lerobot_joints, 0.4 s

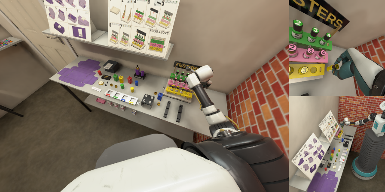R joints 8 39 99 6 -96 63, 407 -521 148, -11 1 -99, 42 -90 -6, 7, tips 15 31 124, 16 60 125, 7 45 63, -10 41 57, -22 41 51. Torso joints 439. Base. Head -14 55. Camera 61 -24 711, 55 -14 -82, -24 -97 0
{"j1.pos": 8.0, "j2.pos": 39.1, "j3.pos": 99.1, "j4.pos": 6.4, "j5.pos": -96.1, "j6.pos": 62.5, "grip.pos": 7, "thumb_x.pos": 15.1, "thumb_y.pos": 31.0, "thumb_z.pos": 124.4, "index_x.pos": 16.3, "index_y.pos": 60.1, "index_z.pos": 125.4, "middle_x.pos": 6.8, "middle_y.pos": 45.3, "middle_z.pos": 62.9, "ring_x.pos": -9.8, "ring_y.pos": 41.3, "ring_z.pos": 56.6, "little_x.pos": -21.5, "little_y.pos": 40.8, "little_z.pos": 51.2, "t1.pos": 439.4, "forward.pos": 0.0, "left.pos": 0.0, "turn_left.pos": 0.0, "pan.pos": -14.0, "tilt.pos": 55.1}

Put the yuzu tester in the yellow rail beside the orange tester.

{"j1.pos": 16.1, "j2.pos": 23.6, "j3.pos": 93.2, "j4.pos": -14.0, "j5.pos": -102.7, "j6.pos": 75.5, "grip.pos": 0, "thumb_x.pos": 16.1, "thumb_y.pos": 39.1, "thumb_z.pos": 121.8, "index_x.pos": 17.0, "index_y.pos": 51.8, "index_z.pos": 123.0, "middle_x.pos": 6.8, "middle_y.pos": 44.8, "middle_z.pos": 63.5, "ring_x.pos": -9.9, "ring_y.pos": 42.3, "ring_z.pos": 56.2, "little_x.pos": -21.1, "little_y.pos": 40.8, "little_z.pos": 51.0, "t1.pos": 439.4, "forward.pos": 0.0, "left.pos": 0.0, "turn_left.pos": 0.0, "pan.pos": -14.0, "tilt.pos": 55.1}
